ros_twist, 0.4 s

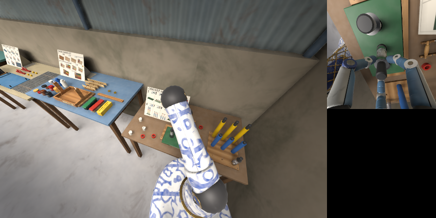R 464 12 123, -1 -1 -100, 46 -89 0, 27, tips 0 -21 145, 18 11 146, -20 10 146. Base. Camera 19 153 918, 66 2 -75, 2 -100 0

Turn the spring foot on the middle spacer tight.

twist: {linear: {x: 0.001, y: -0.002, z: 0.000}, angular: {x: -0.02, y: -0.01, z: -1.99}}
gripper: {position: 0.013}
thumb: {thumb_x: 0.000, thumb_y: 0.000, thumb_z: 0.000}
index: {index_x: 0.000, index_y: 0.000, index_z: 0.000}
middle: {middle_x: 0.000, middle_y: 0.000, middle_z: 0.000}
cmd_vel: {linear: {x: 0.000, y: 0.000}, angular: {z: 0.000}}
